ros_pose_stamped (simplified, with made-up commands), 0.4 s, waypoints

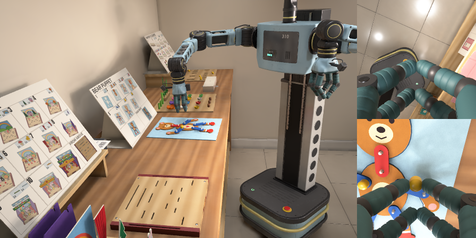R 551 -231 859, -4 2 -100, -70 -72 1, 11, tips 19 -14 131, 19 13 131, -19 7 130, -19 -6 130. L 340 354 1004, 0 0 -100, 91 -41 0, 0, tips 19 6 130, 19 -7 130, -19 -8 131, -19 5 130. Base. Camera 1340 888 1343, -53 -77 -37, -81 59 -7
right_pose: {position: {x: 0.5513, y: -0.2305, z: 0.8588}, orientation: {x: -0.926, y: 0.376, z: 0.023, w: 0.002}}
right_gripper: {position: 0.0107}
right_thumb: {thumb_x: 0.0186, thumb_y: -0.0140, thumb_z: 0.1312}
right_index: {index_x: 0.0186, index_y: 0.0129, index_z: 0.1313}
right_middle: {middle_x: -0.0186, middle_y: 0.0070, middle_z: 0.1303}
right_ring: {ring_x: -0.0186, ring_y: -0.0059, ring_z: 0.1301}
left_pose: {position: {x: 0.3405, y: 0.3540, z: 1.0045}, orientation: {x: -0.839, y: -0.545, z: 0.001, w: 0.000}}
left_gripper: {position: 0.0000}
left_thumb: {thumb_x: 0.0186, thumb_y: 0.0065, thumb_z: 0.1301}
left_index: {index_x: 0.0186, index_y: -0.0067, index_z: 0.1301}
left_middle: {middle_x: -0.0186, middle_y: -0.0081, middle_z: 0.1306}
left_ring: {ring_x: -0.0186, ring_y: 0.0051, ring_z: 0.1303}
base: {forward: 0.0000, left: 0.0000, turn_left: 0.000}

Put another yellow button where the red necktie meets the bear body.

right_pose: {position: {x: 0.5837, y: -0.1948, z: 0.8378}, orientation: {x: -0.927, y: 0.376, z: 0.015, w: 0.007}}
right_gripper: {position: 0.0000}
right_thumb: {thumb_x: 0.0186, thumb_y: -0.0093, thumb_z: 0.1297}
right_index: {index_x: 0.0186, index_y: 0.0061, index_z: 0.1284}
right_middle: {middle_x: -0.0186, middle_y: 0.0034, middle_z: 0.1282}
right_ring: {ring_x: -0.0186, ring_y: -0.0020, ring_z: 0.1283}
left_pose: {position: {x: 0.3403, y: 0.3542, z: 1.0043}, orientation: {x: -0.839, y: -0.545, z: 0.002, w: 0.001}}
left_thumb: {thumb_x: 0.0186, thumb_y: 0.0046, thumb_z: 0.1296}
left_index: {index_x: 0.0186, index_y: -0.0032, index_z: 0.1290}
left_middle: {middle_x: -0.0186, middle_y: -0.0049, middle_z: 0.1294}
left_ring: {ring_x: -0.0186, ring_y: 0.0013, ring_z: 0.1294}
base: {forward: -0.0001, left: -0.0001, turn_left: 0.000}
